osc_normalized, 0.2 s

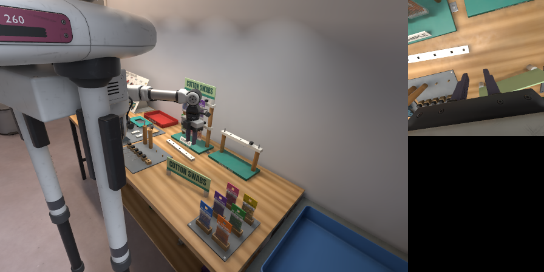R 643 -71 930, 0 -1 -100, -30 -95 1, 34. Base. Camera -124 -495 1404, 81 37 -45, 46 -88 10

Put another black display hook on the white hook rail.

[-0.111, 0.245, -0.108, -0.002, -0.004, 0.000, 0.39, 0.000, 0.000, 0.000]
